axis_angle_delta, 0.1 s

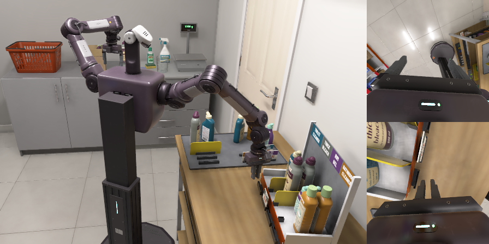R 17 -650 116, -7 -6 -100, -65 76 0, 13. L 415 357 413, 0 0 -100, 0 -100 0, 110. Base. Camera -1162 -723 959, 83 31 -45, 37 -93 3

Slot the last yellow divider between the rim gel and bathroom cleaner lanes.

right position: 3.1 2.9 0.0; rotation: 0.20 -0.21 0.96 9.4
left position: 0.0 0.0 0.0; rotation: -0.46 -0.88 -0.15 0.1
base: 0.0 0.0 0.0
